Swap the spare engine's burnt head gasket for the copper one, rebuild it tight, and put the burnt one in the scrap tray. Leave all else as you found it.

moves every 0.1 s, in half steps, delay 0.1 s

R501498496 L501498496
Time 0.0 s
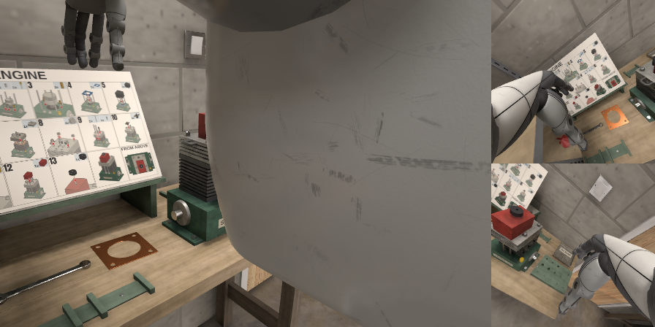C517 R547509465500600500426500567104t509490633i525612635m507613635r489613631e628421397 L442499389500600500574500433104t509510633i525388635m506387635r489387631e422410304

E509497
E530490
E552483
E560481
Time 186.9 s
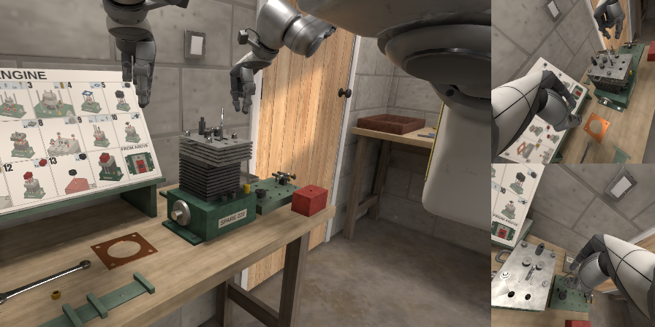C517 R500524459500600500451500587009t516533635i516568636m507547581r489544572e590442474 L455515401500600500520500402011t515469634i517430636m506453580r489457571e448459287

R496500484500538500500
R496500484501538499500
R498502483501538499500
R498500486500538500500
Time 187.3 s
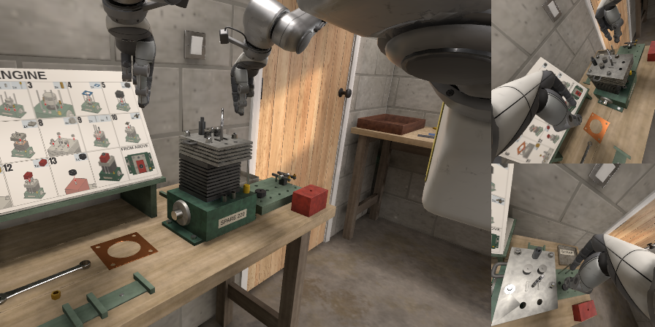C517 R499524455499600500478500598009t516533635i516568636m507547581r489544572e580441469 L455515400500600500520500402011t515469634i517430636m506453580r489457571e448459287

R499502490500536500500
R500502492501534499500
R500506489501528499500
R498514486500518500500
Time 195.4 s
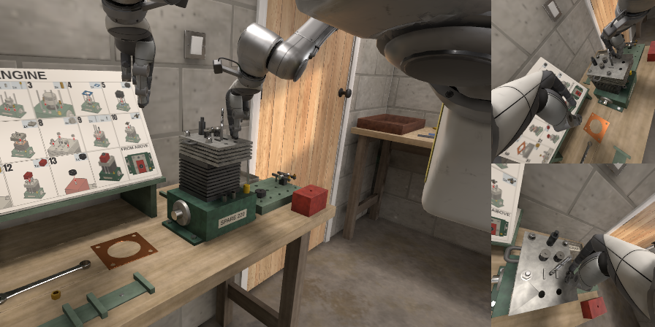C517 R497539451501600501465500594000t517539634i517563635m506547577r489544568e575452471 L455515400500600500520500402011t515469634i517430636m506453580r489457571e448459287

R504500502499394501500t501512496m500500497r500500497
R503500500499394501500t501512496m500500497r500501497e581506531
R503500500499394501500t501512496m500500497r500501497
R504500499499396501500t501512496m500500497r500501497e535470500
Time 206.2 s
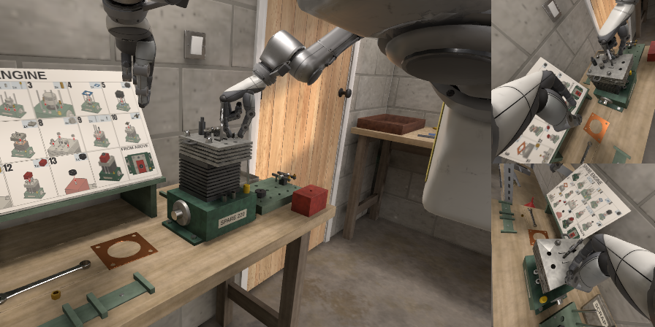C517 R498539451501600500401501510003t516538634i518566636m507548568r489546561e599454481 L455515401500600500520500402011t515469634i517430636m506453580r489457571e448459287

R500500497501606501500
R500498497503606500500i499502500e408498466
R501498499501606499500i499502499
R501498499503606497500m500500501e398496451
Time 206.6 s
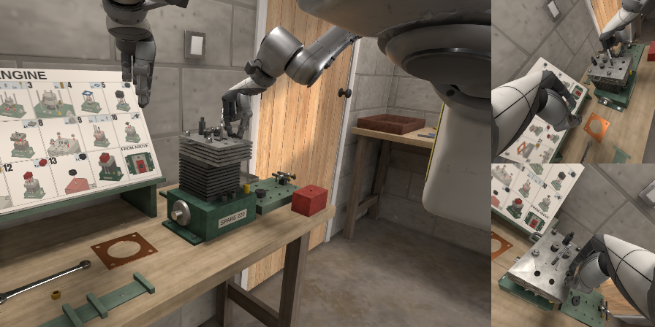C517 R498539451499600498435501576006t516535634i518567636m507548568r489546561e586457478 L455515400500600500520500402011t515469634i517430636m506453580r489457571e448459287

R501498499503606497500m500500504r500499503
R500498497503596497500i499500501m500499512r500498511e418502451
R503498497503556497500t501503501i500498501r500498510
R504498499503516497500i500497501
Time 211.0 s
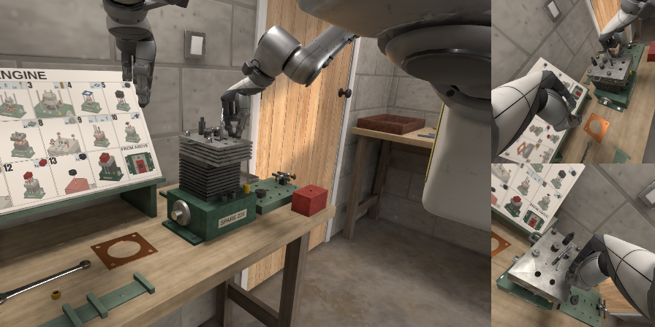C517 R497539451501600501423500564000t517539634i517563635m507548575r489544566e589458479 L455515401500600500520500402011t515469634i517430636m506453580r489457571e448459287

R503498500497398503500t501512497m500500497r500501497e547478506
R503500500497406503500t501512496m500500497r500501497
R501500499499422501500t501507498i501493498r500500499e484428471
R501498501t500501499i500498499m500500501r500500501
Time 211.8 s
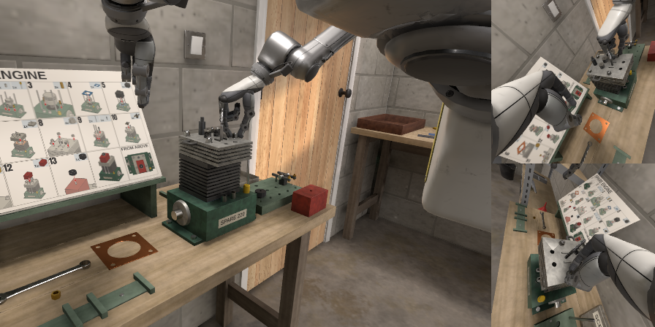C517 R498539450501600500400501493002t516538634i517565635m507548573r489545563e599452480 L455515400500600500520500402011t515469634i517430636m506453580r489457571e448459287

Rt500497500i500503500
R500498497
R501498499500500500500t499497500m500500501r500499502
Ri499500500m500500502r500499505
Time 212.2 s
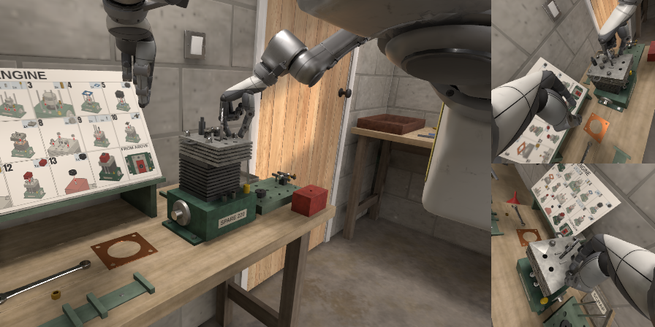C517 R497539451500600500401500517006t516535634i518568635m507548573r489545563e600457482 L455515401500600500520500402011t515469634i517430636m506453580r489457571e448459287

Rm500501503r500499506
R501500499500512500500t500499500m500500502r500500505
R501500499500550500500m500500502r500500503
R503500497500586500500m500500502e445512489
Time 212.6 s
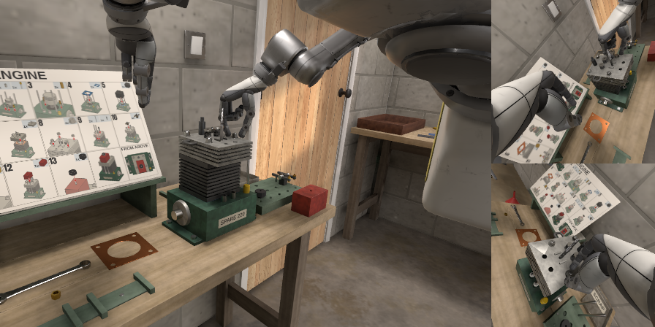C517 R497539451500600500402500520008t516534634i517568635m507548575r489544570e599458482 L455515401500600500520500402011t515469634i517430636m506453580r489457571e448459287

R500498497500602500500m500500502
R500498497501606499500m500500502e403496465
R500498497501606499500m500500502
R501498499501606499500m500500502e402496452
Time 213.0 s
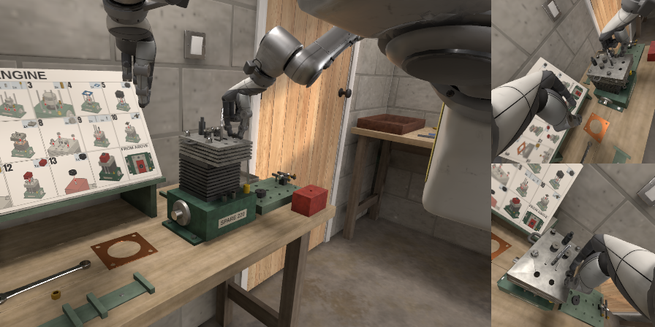C517 R497539451499600499445501583008t516533634i517568635m507548578r489544571e581459476 L455515401500600500520500402011t515469634i517430636m506453580r489457571e448459287

R501498499503606497500
R503498497503592497500t500502500i500499500m500499501
R503498497503550497500t501504500i500496500
R504498499501512499500t501504500
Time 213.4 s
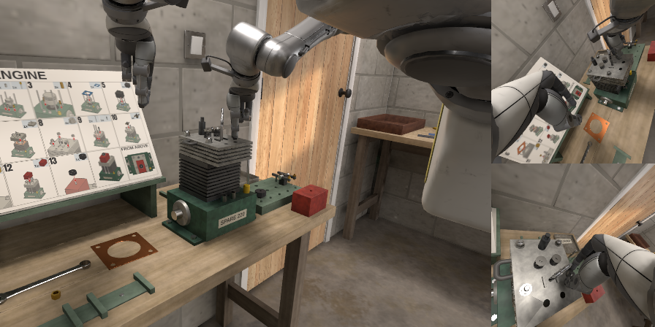C517 R497539451499600499505501600008t516534634i517568635m507547580r489544571e569459469 L455515400500600500520500402011t515469634i517430636m506453580r489457571e448459287

R504498499501502499500t500504500i500496500
R504498499500504500500t500499500i500499500
R501498499500500500500t500504499i500496499
R501498501500482500500t501508497i502492497m500500497r500500497
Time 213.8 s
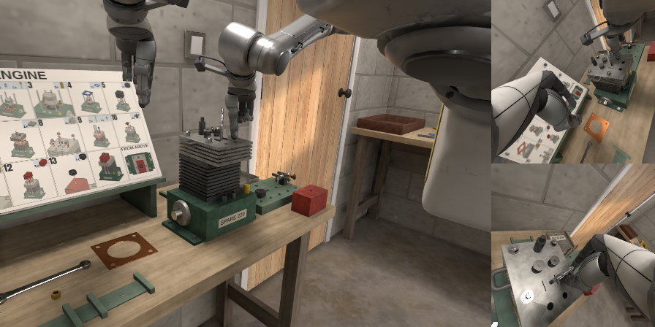C517 R497539451499600500513500599003t516536635i517565636m507547580r489544571e567460468 L455515401500600500520500402011t515469634i517430636m506453580r489457571e448459287

R503498500500444500500t501509497e536490521
R503498500500412500500t500506498i501494498m500500496r500500497
R506498500500398500500t500505499m500500497r500500497
R506498500499394501500t500506498i500493498m500500497r500500497e594508546
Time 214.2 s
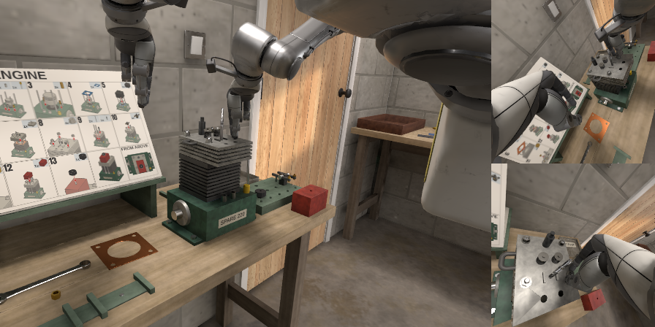C517 R497539451500600500477500597001t516538634i518564635m507547577r489544568e574458472 L455515400500600500520500402011t515469634i517430636m506453580r489457571e448459287

R503498500499394501500t500508498i501492498m500500497r500500497
R503498500499394501500t501509497i502491497m500500497r500501497e590506534
R506498500499394501500t501509497i502490496m500500497r500501497
R506498500497396503500t501510497m500500497e562486513
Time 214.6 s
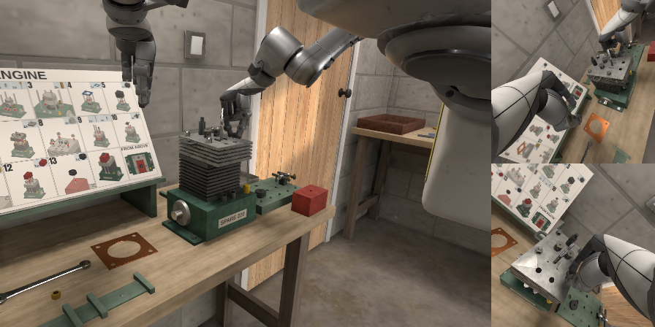C517 R497539451501600501416501554001t516538634i517563635m507547573r489544564e592459480 L455515401500600500520500402011t515469634i517430636m506453580r489457571e448459287

R504498502497404503500t500509498i501489497m500500497r500501498
R504498499496412501500t500508498i501490497e495432477
R503496500497444503500t500503499i501496499m500501500r500501500
R501496501500484503500t500499500i501500500m500500502r500499501
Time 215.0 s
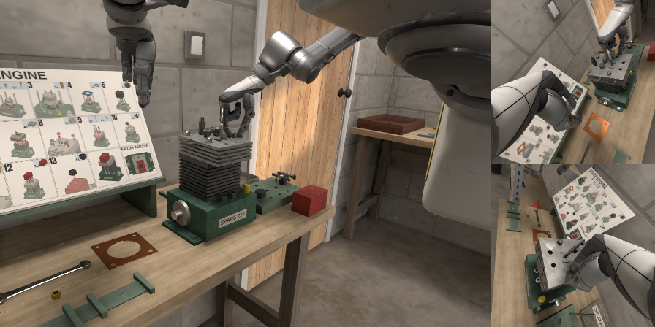C517 R498539450501600501401501486000t517539634i517564635m507547569r489545561e599451480 L455515401500600500520500402011t515469634i517430636m506453580r489457571e448459287

R503500500499530499500e509542516
R503500500499574499500t500500499i500501499
R504498502499600501500t500499499
R501498501501606501500t500499500
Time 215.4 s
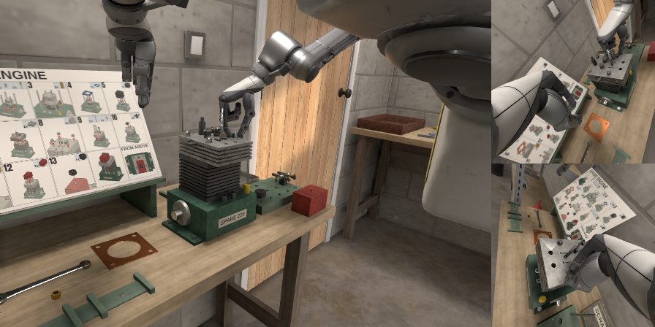C517 R498539450501600500400501502003t516538634i518566635m507547571r489544562e600455481 L455515401500600500520500402011t515469634i517430636m506453580r489457571e448459287

R500498497501606501500e427516484
R499498496503606500500
R500498497503606500500e401498462
R501500499501606499500
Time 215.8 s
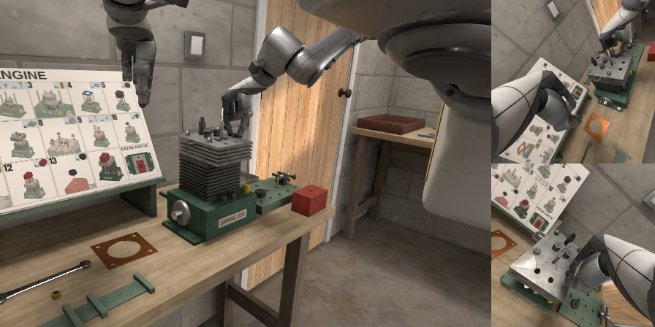C517 R498539451500600499430501571004t516536634i518566634m507547571r489544562e589460479 L455515401500600500520500402011t515469634i517430636m506453580r489457571e448459287

R501498499501606499500e404484448
R503498497503604497500t500498501i499504501m500500506r500499505
R503496497503572497500i499500501m499500509r500499509e435492457
R501498499502528496500
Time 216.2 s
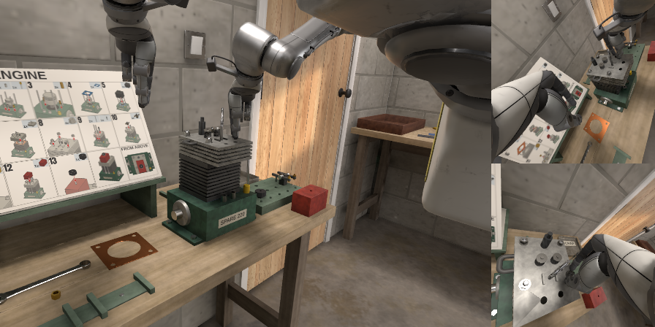C517 R497539451498600499499501600006t516535634i517567635m507547573r490544563e570459470 L455515401500600500520500402011t515469634i517430636m506453580r489457571e448459287

Ri500496500
R506498500501504499500i500495500m500500501
Ri500495500r500500501
R501498499500496500500t500502500i500498500
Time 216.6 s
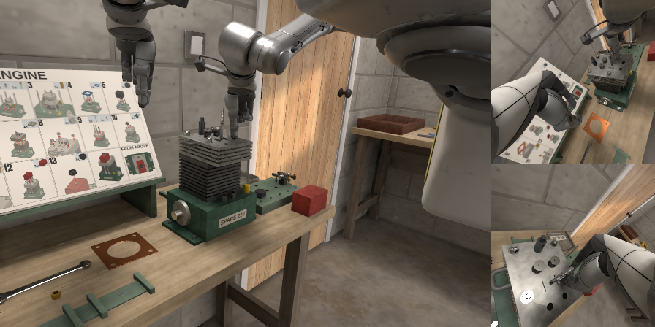C517 R498539451500600500512500599006t516534635i517565636m506547580r489543571e567458468 L455515401500600500520500402011t515469634i517430636m506453580r489457571e448459287

R501498499500464500500t501506498i501496498m500500499r500500499
R503500500500424500500t501510497i502491496m500500497r500500497
R506500500499402501500t501511497i502488496m500500496r500500497e577498543
R506498500499396501500t500510497i501490497r500500497
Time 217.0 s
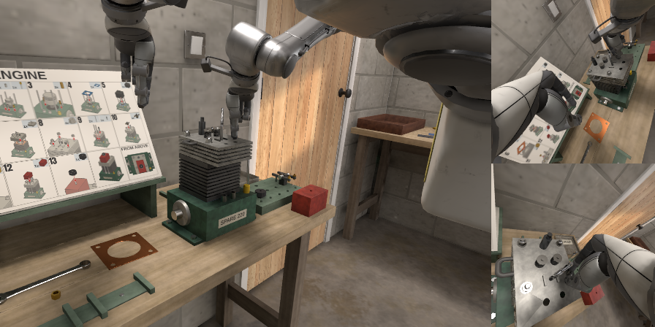C517 R497539451501600500486500599002t516537634i517563635m507547579r489543570e572458471 L455515400500600500520500402011t515469634i517430636m506453580r489457571e448459287

R504496499499394501500t500510497m500500497r500500497
R504498499499392501500t501509497m500500497r500500497e591510538
R506498500500394503500t501509497m500500497r500500497
R506498500497394503500t501509497m500500497r500501497e573494519
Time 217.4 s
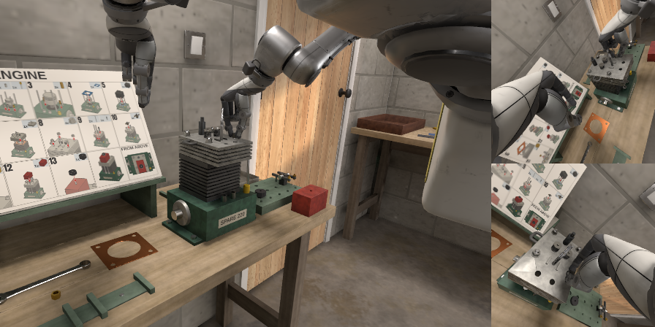C517 R497539451502600500422501562001t517538634i517563635m507547575r489543566e589458479 L455515401500600500520500402011t515469634i517430636m506453580r489457571e448459287

R506498500497400503500t500508498m500500497r500501497
R504500499496408501500t500508498m500500497r500501497e513450488
R503498500499424501500t500505499i501493498m500500499r500500499e481428471
R501496501t500501500i500498500m500500501r500500501
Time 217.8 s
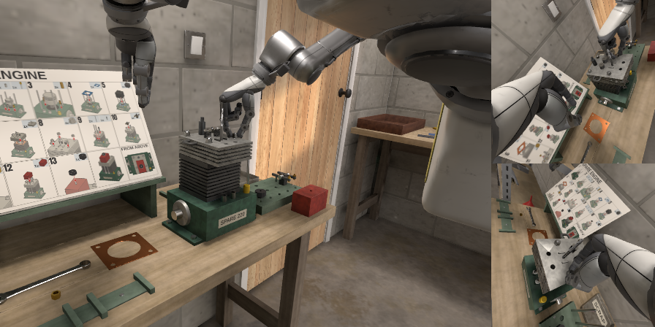C517 R497539450501600501400501494001t517539634i517563635m507548571r489545562e599453480 L455515401500600500520500402011t515469634i517430636m506453580r489457571e448459287

R503498500499506501500t500499500i500501500m500500502
R504500499499554499500e513566526
R504500502500588500500t500500499
R503498503500604503500t500499500i500501500
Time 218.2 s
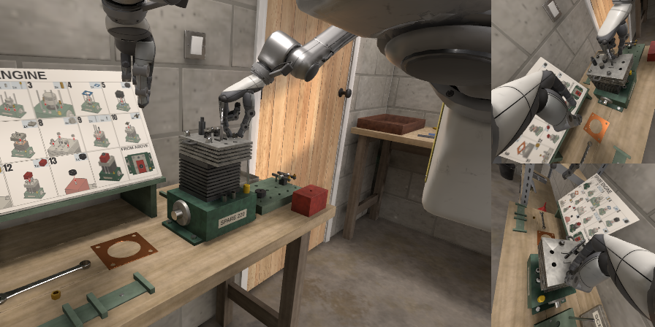C517 R498539450501600500400501493003t516537634i517565636m507548572r489545563e599452480 L455515400500600500520500402011t515469634i517430636m506453580r489457571e448459287

R500498500500606503500t500498500i500501500e442526491
R499498496501606501500i500500499
R500498497503606500500e405496466
R502498496503606497500i499502500m500500502r500499503
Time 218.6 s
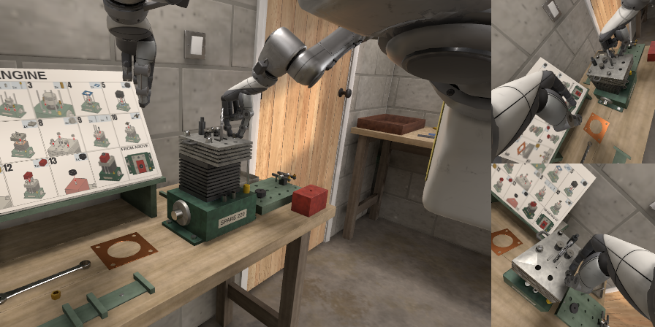C517 R497539451499600498423501564005t516535634i517566635m507548573r489545563e591460480 L455515401500600500520500402011t515469634i517430636m506453580r489457571e448459287

R501498499503606497500t500499500m500499504r500499506e401490451
R501498499503606497500t500498500m500498504r500499506e407484445
R503496497503592497500t500501500i500499500m500500505r500500505
R503496497503550497500t500503500i500496500
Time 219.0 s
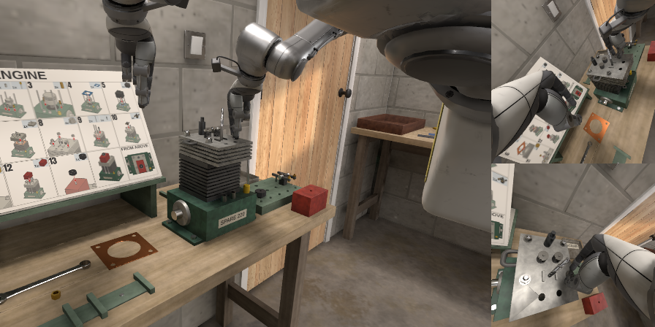C517 R497539451499600499498501600007t516534634i516568635m507546577r489543569e569458469 L455515400500600500520500402011t515469634i517430636m506453580r489457571e448459287

hold
R504498502501502499500t500503500i500496500
R504498499500504500500t500500501i500499500
R503500497500500500500t500503499i501497499
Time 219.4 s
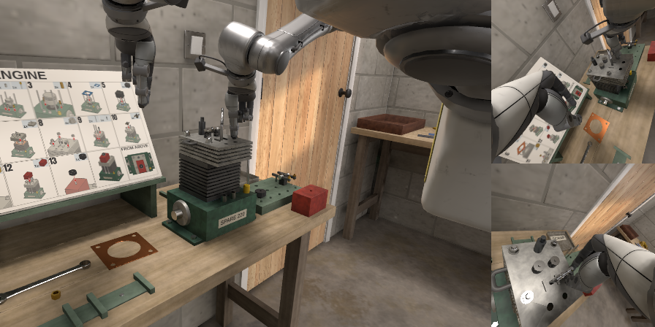C517 R497539451500600500512500599003t516536634i517564636m507547580r489544571e567458468 L455515401500600500520500402011t515469634i517430636m506453580r489457571e448459287

R501500499500482500500t500507497i501492497m500500497r500500497
R503498500500444500500t501510497i502489496e533498521
R503498500500424500500t501508497m500500497r500500497
R504498499500448500500t500508498m500500497r500500497
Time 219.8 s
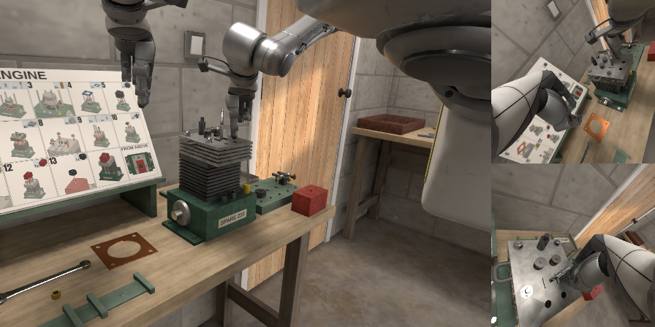C517 R497539451500600500495500600001t517538633i517563635m507547577r489544569e570457470 L455515400500600500520500402011t515469634i517430636m506453580r489457571e448459287

Rt500509498m500500497r500500497
R501498499499498501500t500508498m500500497r500500497
Rt500508498m500500497r500501497
R503498500499486501500t500508497m500500497r500501497
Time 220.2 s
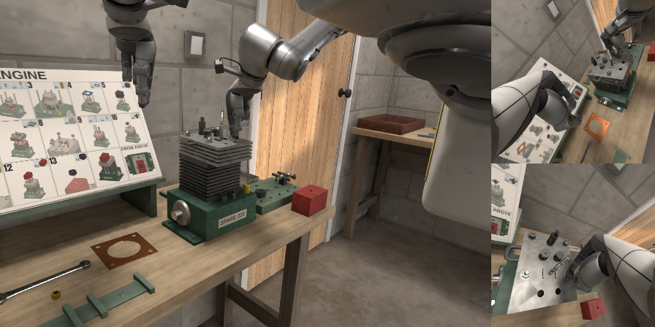C517 R497539451500600500472500596001t517538634i518563635m507548574r489544565e575457472 L455515401500600500520500402011t515469634i517430636m506453580r489457571e448459287

R503498500500448500500t500508497m500500497r500501497e542500521
R503498500500414500500t500509497m500500497
R504498499499398501500t500509498m500500497r499501499e589506539
R504498499499394501500t500509498m500501498r499502499
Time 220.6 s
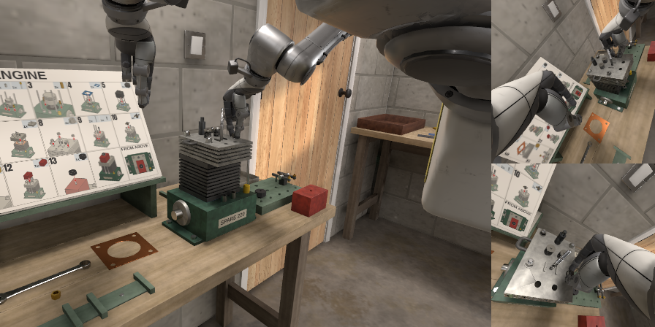C517 R497539451501600500442500582001t517538633i517563635m507548570r489545561e583457476 L455515400500600500520500402011t515469634i517430636m506453580r489457571e448459287

R504498499499394501500t500508498e579500525
R503498500497398503500
R504500499497406503500e531468498
R504500499497412503500t500507497e492428474
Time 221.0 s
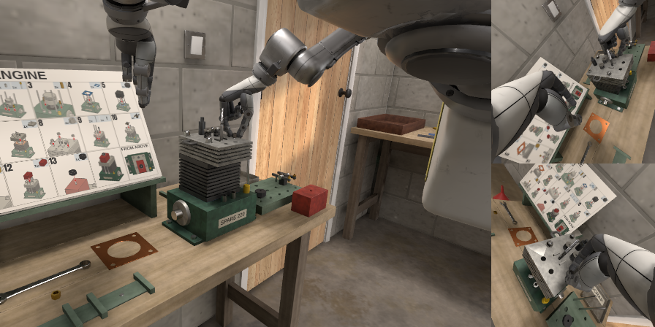C517 R497539451501600501402501519001t517538634i517563635m507549568r488547560e598456481 L455515401500600500520500402011t515469634i517430636m506453580r489457571e448459287

R503498500499442501500t500503499i500496499
R501496501499482501500t500499500i500499500
R504500499499532499500i500501500e514548520
R504500499499576499500t500499500
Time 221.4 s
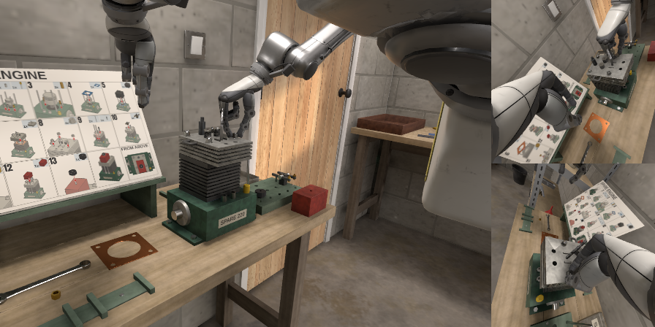C517 R497539451500600500403500477003t516537634i517564635m507549568r488547560e597446477 L455515400500600500520500402011t515469634i517430636m506453580r489457571e448459287

R503500503500600500500i500501500
R500498503501606501500t500498500i500501500
R499498499501606501500e431518485
R500498497501606501500i500500499
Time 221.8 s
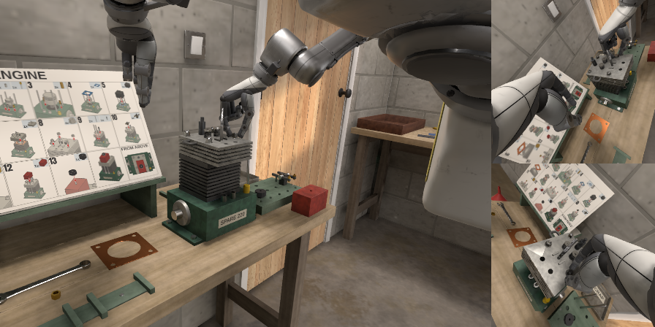C517 R498539451501600499408501539005t516536634i517566636m507549568r488547560e596459481 L455515401500600500520500402011t515469634i517430636m506453580r489457571e448459287

R500498497503606500500e405494463
R501498499503608497500t500499500i500501500m500499503r500499503
R501498499503608497500m500498505r501497507e400490446
R503498497503604497500t500499501i499502501m499498510r501497510e408488444
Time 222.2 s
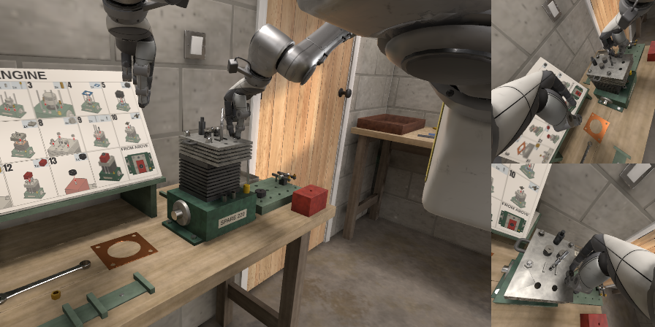C517 R497539451499600498461501592006t516535634i517567635m507548569r488547561e579459475 L455515401500600500520500402011t515469634i517430636m506453580r489457571e448459287

R503498497503572497500t500503501i499498501m499500509
R503500497503528497500i500497500
R504500502501506499500t501505500i501494500
R506500500501504499500t501506500i501494500
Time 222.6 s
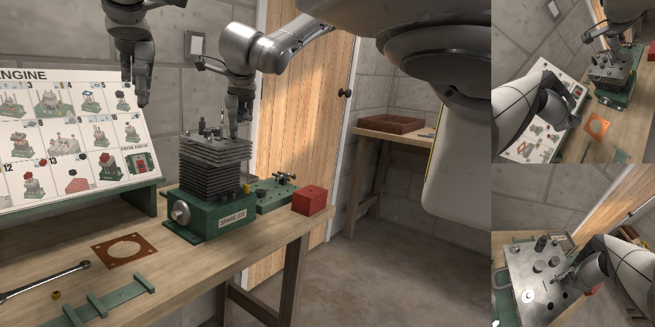C517 R497539451500600500511500599004t516536635i517566636m507547579r489544571e567457468 L455515400500600500520500402011t515469634i517430636m506453580r489457571e448459287

Rt501503499i500499499
R501502499500496500500t501507498i500495498
R503502500500498500500t501510496i501490496m500500497r500500497
R504500502500502500500t501512496i502487496
